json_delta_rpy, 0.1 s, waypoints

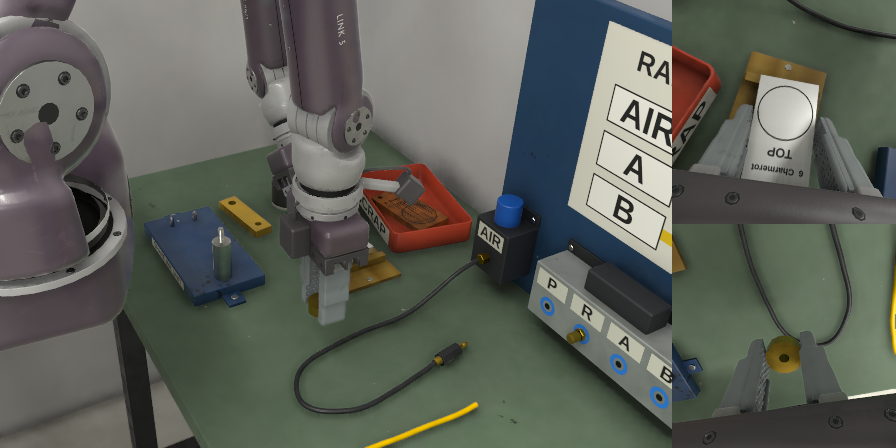R 347 -63 872, 0 1 -100, 2 -100 -1, 30. L 451 124 823, 12 -62 -78, -98 -19 0, 56. Base. Camera 44 -676 1424, 38 74 -55, 90 -44 3

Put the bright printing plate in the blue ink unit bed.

{"right": {"position": {"x": -0.3, "y": 0.1, "z": 0.4}, "grip": 0.00}, "left": {"position": {"x": -0.3, "y": -0.1, "z": 14.6}, "rotation": {"roll": 0.0, "pitch": 0.0, "yaw": 0.3}, "grip": 0.49}, "base": {"forward": -0.2, "left": -0.2, "turn_left": 0.0}}
